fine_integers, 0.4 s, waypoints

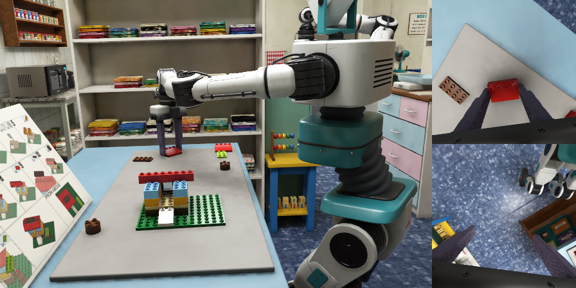R 341 -377 1080, 0 0 -100, 0 100 0, 128. L 601 166 871, 0 0 -100, -12 -99 0, 63. Base. Camera -353 1082 1222, 61 -75 -25, -78 -62 -3
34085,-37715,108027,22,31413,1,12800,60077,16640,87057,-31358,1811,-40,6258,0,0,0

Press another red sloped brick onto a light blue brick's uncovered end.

34083,-37716,108027,21,31413,1,12800,59224,17572,90046,-31341,1952,-33,5265,-1,2,3
